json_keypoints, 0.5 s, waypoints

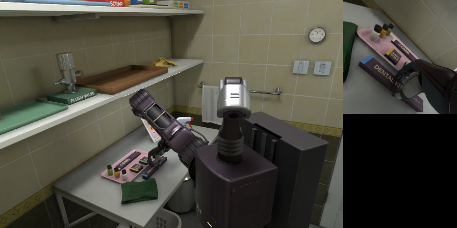R 109 -559 875, 0 0 -100, 64 -77 0, 25, tips 12 20 105, 20 57 106, 6 58 106, -8 34 56, -18 33 50. Base. Camera 368 444 1564, -32 -87 -37, -93 36 -4
{"arm": {"points": [108.9, -558.7, 995.0, 94.3, -541.8, 875.0, 123.2, -576.5, 875.0], "thumb": [12.4, 19.8, 104.7], "index": [20.2, 57.5, 105.9], "middle": [5.6, 57.8, 105.5], "ring": [-8.0, 33.8, 55.6], "little": [-18.1, 32.8, 50.2]}, "base": [0.0, 0.0, 0.000]}

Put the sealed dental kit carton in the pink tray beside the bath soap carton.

{"arm": {"points": [116.8, -566.4, 1017.8, 107.0, -555.2, 897.8, 126.2, -578.3, 897.8], "thumb": [13.4, 29.5, 102.3], "index": [19.1, 52.7, 104.5], "middle": [4.6, 53.2, 104.2], "ring": [-8.0, 33.8, 51.4], "little": [-16.5, 32.8, 46.7]}, "base": [-0.3, 0.4, 0.000]}
